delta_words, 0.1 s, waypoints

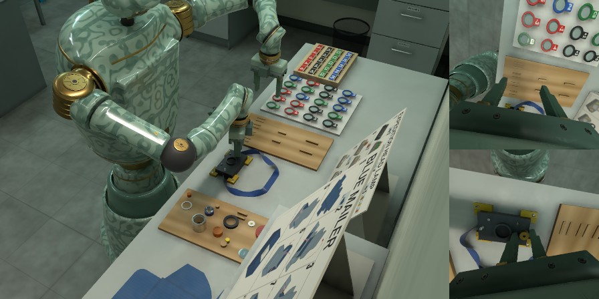R 28 1006 1084, 0 100 0, 14 0 99, 24. L 131 897 1264, 0 100 0, 86 0 -50, 68. Base. Camera 1049, -1 68 73, 100 2 0

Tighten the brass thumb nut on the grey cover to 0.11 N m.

R down 1 ccw 40 L right 0 tipaway 0 B500500500
